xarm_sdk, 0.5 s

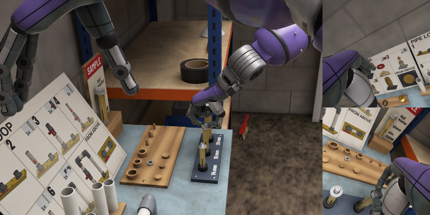R 376 -493 90, 0 0 -100, 81 -59 0, 6, tips 16 31 106, 19 62 109, 7 43 65, -10 41 57. L 603 4 448, 0 0 -100, -100 0 0, 96, tips 15 12 123, 21 -106 124, 4 -106 125, -13 -107 122. Base. Camera 527 356 597, -4 -89 -45, -99 8 -7
right.set_servo_cartesian([375.8, -493.3, 89.8, 179.8, -0.1, 54.0])
right.set_gripper_position(54)
right.move_thumb(16.0, 31.5, 106.5)
right.move_index(18.7, 61.7, 108.8)
right.move_middle(6.7, 43.4, 64.8)
right.move_ring(-9.8, 41.2, 57.0)
left.set_servo_cartesian([602.6, 3.7, 448.2, 179.8, 0.0, -90.0])
left.set_gripper_position(850)
left.move_thumb(15.0, 12.0, 123.1)
left.move_index(21.1, -105.6, 124.2)
left.move_middle(4.0, -106.2, 125.3)
left.move_ring(-12.6, -106.9, 121.5)
base.move(0.0, 0.0, 0.0)

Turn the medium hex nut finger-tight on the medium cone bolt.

right.set_servo_cartesian([375.7, -493.0, 89.9, 179.7, -0.2, 49.3])
right.set_gripper_position(0)
right.move_thumb(18.6, 40.6, 101.9)
right.move_index(20.4, 49.0, 102.0)
right.move_middle(6.7, 44.4, 63.1)
right.move_ring(-9.8, 42.9, 55.5)
left.set_servo_cartesian([602.5, 3.6, 448.2, 179.9, 0.0, -90.0])
